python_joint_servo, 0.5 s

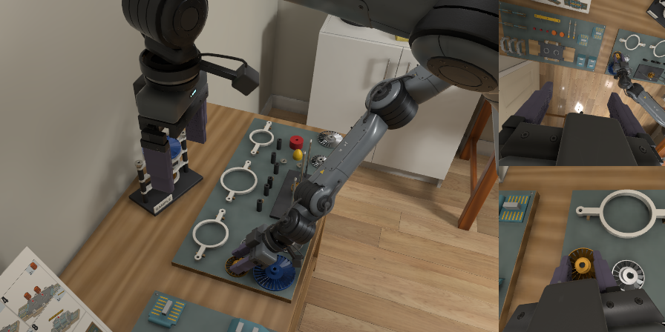R joints 46 -7 -104 43 -6 -39 97, 547 112 43, 64 17 -75, 25 -97 0, 38. L joints 143 30 -145 75 -84 47 115, 541 374 625, 0 0 -100, 0 -100 0, 94. Torso joints 775. Base. Camera 311 790 1042, 22 -70 -68, -95 -33 3
right.servo_j([0.800, -0.128, -1.814, 0.752, -0.096, -0.687, 1.697])
right.gripper.move(0.038)
left.servo_j([2.496, 0.524, -2.533, 1.303, -1.462, 0.828, 2.004])
left.gripper.move(0.094)
torso.move(0.775)
base.move(0.000, 0.000, 0.000)

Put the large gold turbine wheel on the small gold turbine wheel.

right.servo_j([0.800, -0.130, -1.814, 0.749, -0.095, -0.684, 1.696])
right.gripper.move(0.000)
